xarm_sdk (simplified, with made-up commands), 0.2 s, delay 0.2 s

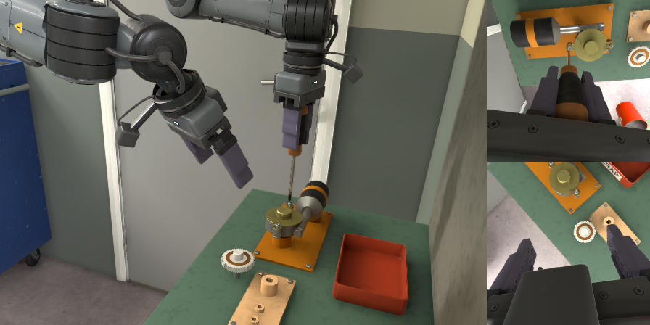R 272 -93 202, 27 44 -85, 85 -52 0, 94. L 345 73 202, 0 1 -100, -25 -97 -1, 28. Base. Camera 505 -635 461, -32 86 -40, 93 36 5
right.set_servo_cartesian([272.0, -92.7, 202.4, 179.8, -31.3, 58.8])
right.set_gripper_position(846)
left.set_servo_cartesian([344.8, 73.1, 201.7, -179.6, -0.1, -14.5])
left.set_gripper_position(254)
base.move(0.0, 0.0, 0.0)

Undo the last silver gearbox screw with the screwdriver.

right.set_servo_cartesian([272.2, -93.0, 202.5, 179.8, -31.4, 58.8])
right.set_gripper_position(850)
left.set_servo_cartesian([346.8, 72.0, 199.6, -179.6, -0.1, -14.5])
left.set_gripper_position(0)
base.move(0.1, 0.0, 0.0)
